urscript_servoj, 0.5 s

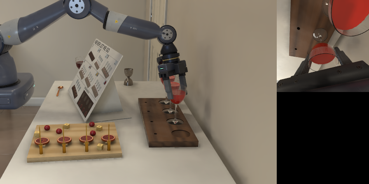R joints 8 71 30 -14 65 48, 757 -151 957, 20 -24 -95, 79 61 1, 70. Torso joints 570. Base. Camera 500 -1331 1348, 9 95 -31, 100 -8 3
servoj([0.1479, 1.2475, 0.5316, -0.2366, 1.1301, 0.8397])
rq_move(93)
set_torso([0.570])
set_base([0.000, 0.000, 0.0000])

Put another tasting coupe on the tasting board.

servoj([0.1468, 1.2511, 0.5300, -0.2372, 1.1293, 0.8412])
rq_move(52)
